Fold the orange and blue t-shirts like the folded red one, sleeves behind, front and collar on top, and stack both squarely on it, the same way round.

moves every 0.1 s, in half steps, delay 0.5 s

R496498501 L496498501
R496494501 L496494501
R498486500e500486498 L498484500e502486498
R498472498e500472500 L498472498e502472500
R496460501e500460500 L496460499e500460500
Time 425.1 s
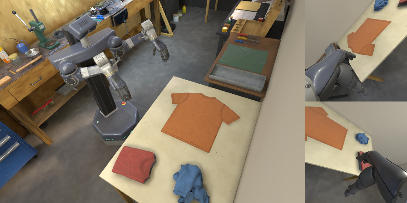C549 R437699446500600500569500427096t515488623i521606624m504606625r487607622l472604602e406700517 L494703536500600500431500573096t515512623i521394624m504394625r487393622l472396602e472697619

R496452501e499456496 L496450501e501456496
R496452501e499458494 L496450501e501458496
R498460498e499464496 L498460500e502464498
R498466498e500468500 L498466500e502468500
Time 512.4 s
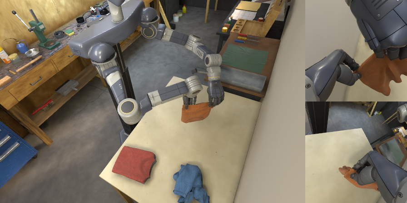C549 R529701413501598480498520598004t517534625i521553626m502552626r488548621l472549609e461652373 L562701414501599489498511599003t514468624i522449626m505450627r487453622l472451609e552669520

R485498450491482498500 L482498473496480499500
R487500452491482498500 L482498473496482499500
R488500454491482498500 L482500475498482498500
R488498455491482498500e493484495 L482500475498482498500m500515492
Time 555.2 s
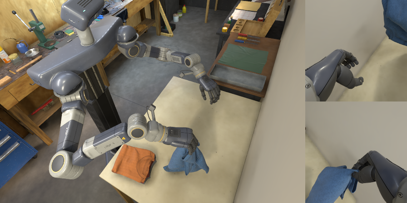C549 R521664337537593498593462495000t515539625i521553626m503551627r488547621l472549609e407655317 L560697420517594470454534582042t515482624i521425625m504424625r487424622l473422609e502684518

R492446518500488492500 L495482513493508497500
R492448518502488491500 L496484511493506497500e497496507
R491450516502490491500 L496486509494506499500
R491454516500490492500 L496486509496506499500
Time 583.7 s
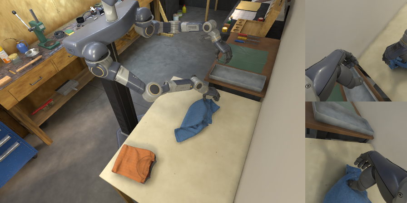C549 R578749466506600501597494524051t515514624i521579625m504579625r488580622l472582609e482679425 L596694499508599489439514578042t515482624i521425625m504424625r487424622l473422609e525669580

R500470502500504502500 L495506495500496500500
R498472502499502504500 L493508495502496500500
R498470500499502504500 L493508495502496502500
R496470501498504502500e510480500 L495508495502496502500
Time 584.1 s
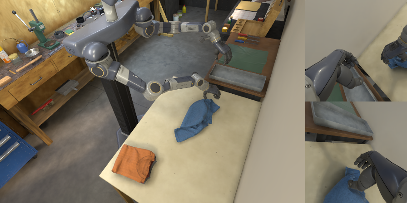C549 R579744468504600500597496523051t515514624i521579625m504579625r488580622l472582609e483677425 L596696499509599490437513577042t515482624i521425625m504424625r487424622l473422609e525669580

R495474495500508502500 L495508495502496502500
R492474492500510502500 L494510493502496502500
R486474483500512500500 L494510493502496502500
R480472472500512500500 L494510493500494500500
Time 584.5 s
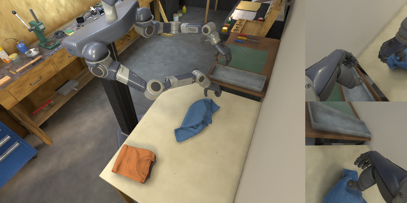C549 R579738468501600500598499520051t515514624i521579625m504579625r488580622l472582609e485674425 L595698498508599491435512575042t515482624i521425625m504424625r487424622l473422609e525670579

R473472461500514500500 L494510491500494500500
R467474452500514500500 L496510491502494502500
R463476443500514500500e474500444 L496510491502494502500
R459476435500514500500 L496510491502494500500
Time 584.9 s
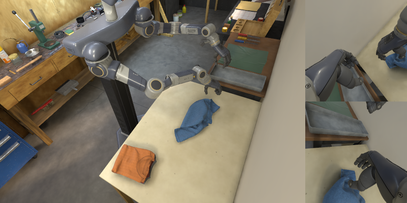C549 R579732468499600500599501515051t515514624i521579625m504579625r488580622l472582609e486671423 L595700497507600493432510573042t515482624i521425625m504424625r487424622l473422609e526670578

R456476430500514502500 L496512491500494500500
R451478427500514502500 L498512492500494502500e508496492
R451480425500514500500 L498510492502494502500
R451484427500514500500e455504453 L498510492502494500500
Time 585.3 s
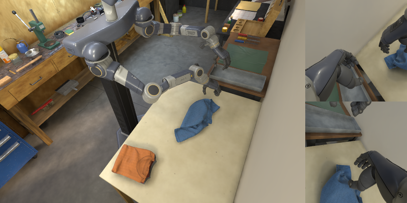C549 R574727459500600500600500505051t515514624i521579625m504579625r488580622l472582609e482672414 L595703495506600494429509570042t515482624i521425625m504424625r487424622l473422609e526671577

R454490428498514502500e456502458 L498512490500494502500
R456492430498514500500e455504465 L498512492502494502500
R459496435500514500500e454506467 L497512495502494502500
R460496439500514500500 L497512495
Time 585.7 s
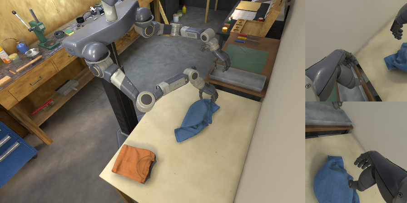C549 R565722444500600500600500494051t515514624i521579625m504579625r488580622l472582609e473673400 L595706493505600495426507567042t515482624i521425625m504424625r487424622l473422609e527672576

R460498439500514502500 L499510494500496500500
R463500441500512502500 L499510494500494502500
R464500440500512500500 L497512495502494502500
R464500440500512500500e457502481 L497510495502496502500
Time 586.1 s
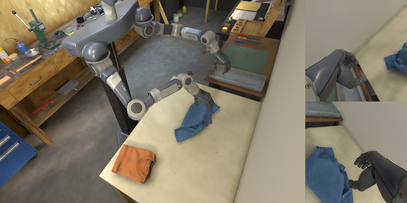C549 R555719428500600500598500483051t515514624i521579625m504579625r488580622l472582609e462675391 L595709491504600497423505563042t515482624i521425625m504424625r487424622l473422609e528672574

R463502443500512500500e459500482 L499508494500496500500
R463502443500512500500 L499510496500494500500
R465504444500510500500 L499510496502494502500
R468504446498510500500 L499508496
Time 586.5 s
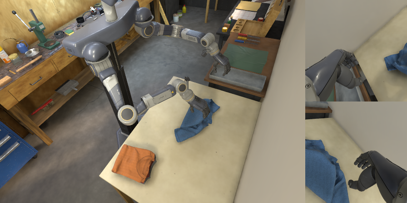C549 R547719415499600500596501473051t515514624i521579625m504579625r488580622l472582609e452677385 L595712490503600497420504560042t515482624i521425625m504424625r487424622l473422609e529673572

R468504448498510500500 L499508496500496500500
R469506450500510500500e468500493 L498510498500496500500
R471506453500510500500e470498492 L498508498500496502500
R472506455500510500500e474500495 L500506498
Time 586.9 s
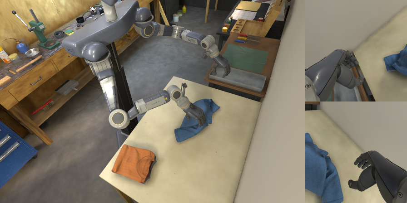C549 R539719401500600500593500464051t515514624i521579625m504579625r488580622l472582609e441678381 L595714489502600498418503557042t515482624i521425625m504424625r487424622l473422609e529675571

R475508458500508500500 L500506498502498500500
R475508460500508500500 L498506498502496500500
R476508464500506500500 L498506498500496502500
R481506469500506500500 L498504498
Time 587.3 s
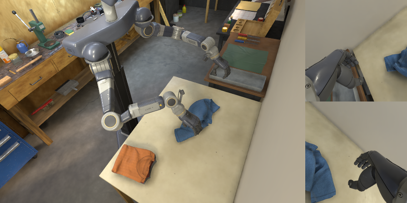C549 R532721390500600500590500457051t515514624i521579625m504579625r488580622l472582609e433679380 L595717488502600499416502555042t515482624i521425625m504424625r487424622l473422609e530675569

R488504484 L500502500
R495500495
hold
hold
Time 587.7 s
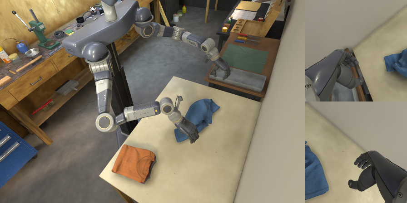C549 R527723380500600500587500451051t515514624i521579625m504579625r488580622l472582609e426680379 L595718488501600500415501553042t515482624i521425625m504424625r487424622l473422609e530676568

hold
hold
R500500502
hold
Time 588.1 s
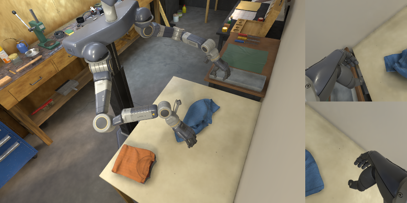C549 R525724375500600500586500448051t515514624i521579625m504579625r488580622l472582609e424681379 L596719488500600500415500552042t515482624i521425625m504424625r487424622l473422609e530676568

hold
R498498502
hold
R499498504t500504500i500496500m500496500r500496500l500496500
R510500516500500502500t500505500i500497500m500499500 L496498501
R523502530t501518497i500491499m500495499
R531504538501500504500t500503500i500498500m500499500e543492501 L498498502500500498500
R532506544503500503500t501513498i500492499m500494499e550492503 L497498505500502498500
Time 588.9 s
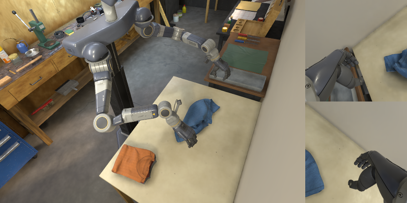C549 R525724376500600500586500448051t515514624i521579625m504579625r488580622l472582609e424681379 L596719488500600500415500552042t515482624i521425625m504424625r487424622l473422609e530676568

R537506549503500503500t499493502i500503501m500500501e553496509 L495498505
R540508551503500503500e558496514 L495496505500502498500
R540510553503500503500t499491501e559494516 L493496508
R541512555503500503500 L493496508498502498500
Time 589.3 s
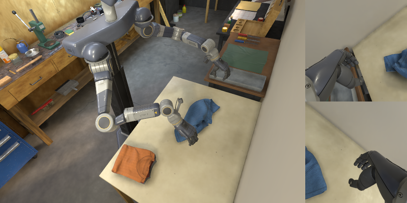C549 R528724379499600500586501448041t515520624i521575625m504577625r488576622l472578609e428681380 L595719488500600500415500552042t515482624i521425625m504424625r487424622l473422609e530676568

R542514554503500505500 L492494508
R542516554503500505500 L490492510500502498500
R542518554503500505500 L490492512500504498500
R542520554503502505500e561490534 L490492512
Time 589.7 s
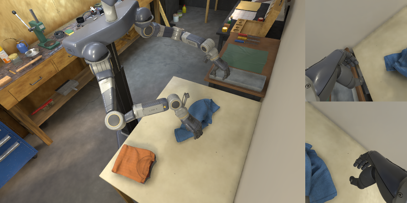C549 R536726390495600502586505449037t515522624i521574626m504575625r488576622l472578609e439680382 L595719489501600500415501553042t515482624i521425625m504424625r487424622l473422609e529676569

R542520552503500503500e559488536 L488492513498504498500
R542522550503500505500e556490541 L487490515497506497500
R542526550505500505500e558492549 L483486518497508495500
R544528552505500505500 L480484523497510495500
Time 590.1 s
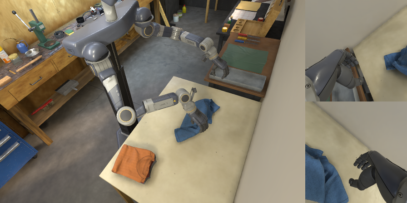C549 R546729402491599505585510449042t515518624i521575626m504575626r488576622l472578609e452679387 L594718491503600499416503554042t515482624i521425625m504424625r487424622l473422609e527677571

R542530550503500505500 L477482525497510495500
R538534545503500505500 L477480525497510495500e473496528
R530534536503500505500 L477478525495510495500e473492528
R524532527503500505500 L477480525495510497500
